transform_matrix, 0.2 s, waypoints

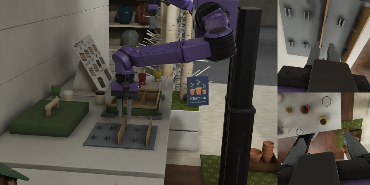R 341 -421 321, 0 0 -100, 0 -100 0, 94. L 386 449 83, 0 0 -100, -100 2 0, 22. Base. Camera 221 1701 533, 9 -96 -28, -100 -10 2
right matrix: 1.000 0.000 0.000 0.341 0.000 -1.000 0.000 -0.421 0.000 0.000 -1.000 0.321; gripper: 0.094
left matrix: -0.025 -1.000 -0.002 0.386 -1.000 0.025 -0.003 0.449 0.003 0.002 -1.000 0.083; gripper: 0.022
base: 0.000 0.000 0.000

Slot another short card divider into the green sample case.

right matrix: 1.000 0.000 0.000 0.341 0.000 -1.000 -0.001 -0.421 0.000 0.001 -1.000 0.321
left matrix: -0.023 -1.000 -0.001 0.386 -1.000 0.023 -0.001 0.449 0.001 0.001 -1.000 0.083
base: 0.000 0.000 0.001
